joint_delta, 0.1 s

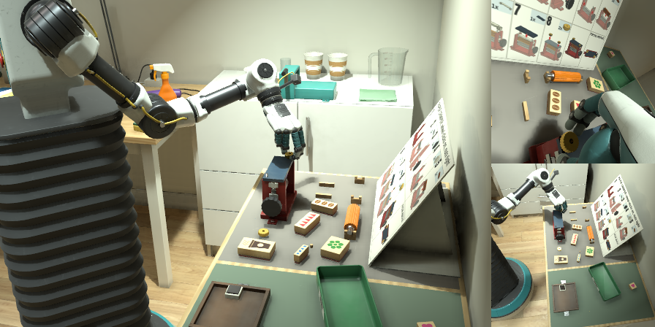R joints 34 -10 67 -45 -97 81, 547 -253 133, 0 1 -100, 12 -99 -1, 31, tips 15 24 124, 24 70 125, 7 70 125, -10 40 66, -22 40 59. Torso joints 424. Base. Camera -113 -1438 728, 37 83 -42, 90 -42 -4

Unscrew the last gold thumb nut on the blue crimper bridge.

R595508336530393756494t500505500i500497500m500496500r500500500l501499501 B500500500
